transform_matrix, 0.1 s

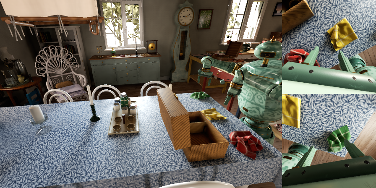R 470 -216 191, 1 -1 -100, 58 -81 1, 90. L 482 136 191, 15 -12 -98, -65 -76 0, 60. Base. Camera 1157 922 683, -6 -90 -44, -100 9 -3
right matrix: 0.812 0.584 0.007 0.470 0.584 -0.812 -0.007 -0.216 0.002 0.010 -1.000 0.191; gripper: 0.090
left matrix: 0.744 -0.651 0.147 0.482 -0.640 -0.759 -0.122 0.136 0.191 -0.004 -0.982 0.191; gripper: 0.060
base: 0.000 0.000 0.000

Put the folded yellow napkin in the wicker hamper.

right matrix: 0.820 0.573 0.007 0.476 0.573 -0.820 -0.005 -0.232 0.003 0.008 -1.000 0.192
left matrix: 0.836 -0.531 0.139 0.485 -0.525 -0.847 -0.080 0.110 0.160 -0.006 -0.987 0.179; gripper: 0.034
